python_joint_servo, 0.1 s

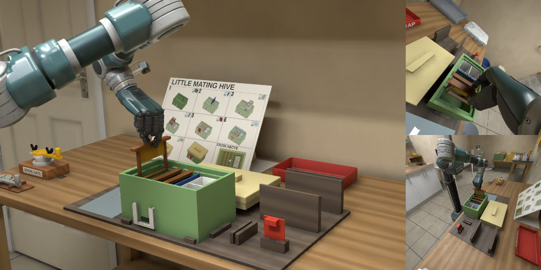R joints 119 32 -123 114 95 -102 164, 455 -169 204, 1 -2 -100, -1 -100 2, 4, tips 16 32 124, 16 59 126, 6 45 63, -10 43 56, -22 42 51. Torso joints 688. Base. Camera -484 -1066 553, 76 60 -25, 61 -79 -4
arm.servo_j([2.077, 0.562, -2.150, 1.997, 1.661, -1.786, 2.856])
arm.gripper.move(0.004)
arm.move_thumb(0.016, 0.032, 0.124)
arm.move_index(0.016, 0.059, 0.126)
arm.move_middle(0.006, 0.045, 0.063)
arm.move_ring(-0.010, 0.043, 0.056)
arm.move_little(-0.022, 0.042, 0.051)
torso.move(0.688)
base.move(0.000, 0.000, 0.000)

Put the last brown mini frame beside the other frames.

arm.servo_j([2.008, 0.551, -2.175, 1.998, 1.608, -1.741, 2.896])
arm.gripper.move(0.000)
arm.move_thumb(0.017, 0.043, 0.121)
arm.move_index(0.018, 0.048, 0.122)
arm.move_middle(0.006, 0.045, 0.064)
arm.move_little(-0.021, 0.041, 0.051)
